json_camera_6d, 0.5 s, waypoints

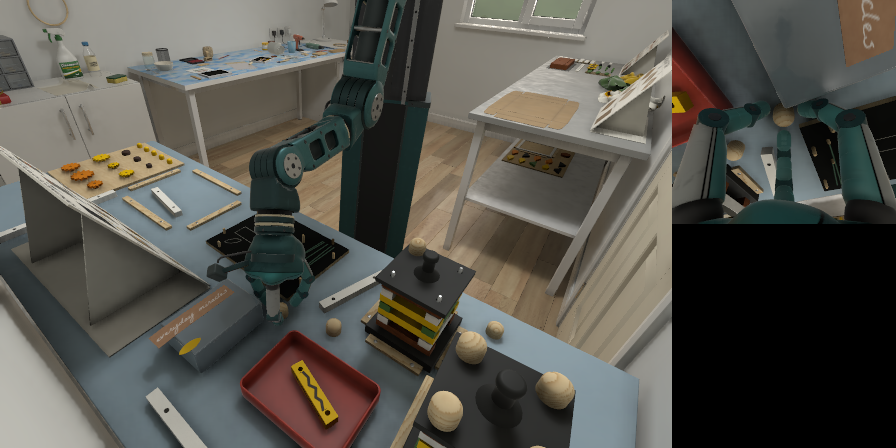R -99 143 612, -3 81 59, 0 -59 81, 38, tips 0 -27 152, 23 14 152, -23 14 152. Base. Camera 501, 3 -81 -58
{"arm": {"position": [-0.099, 0.143, 0.612], "rotation": [-1.000, -0.026, -0.017, 0.002, -0.587, 0.810], "gripper": 0.038, "thumb": [0.000, -0.027, 0.152], "index": [0.023, 0.014, 0.152], "middle": [-0.023, 0.014, 0.152]}, "base": [0.000, 0.000, 0.000]}

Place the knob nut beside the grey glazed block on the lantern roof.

{"arm": {"position": [-0.099, 0.149, 0.616], "rotation": [-0.999, -0.027, -0.018, 0.001, -0.585, 0.811], "gripper": 0.032, "thumb": [0.000, -0.023, 0.152], "index": [0.019, 0.011, 0.152], "middle": [-0.019, 0.011, 0.152]}, "base": [0.000, 0.000, 0.000]}
